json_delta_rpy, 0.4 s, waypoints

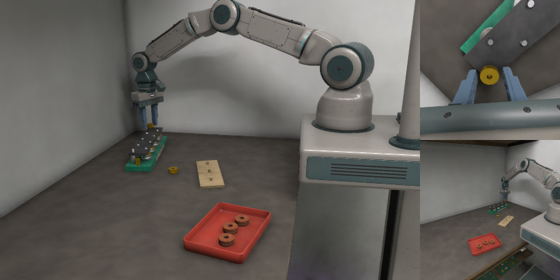R 710 -203 875, 0 -1 -100, 48 88 -1, 38. Base. Camera 169 1090 1252, 23 -92 -31, -97 -23 -3

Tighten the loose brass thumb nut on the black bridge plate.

{"arm": {"position": {"x": 0.1, "y": 0.0, "z": -0.4}, "rotation": {"roll": 0.0, "pitch": 0.0, "yaw": -0.4}, "grip": 0.00}}
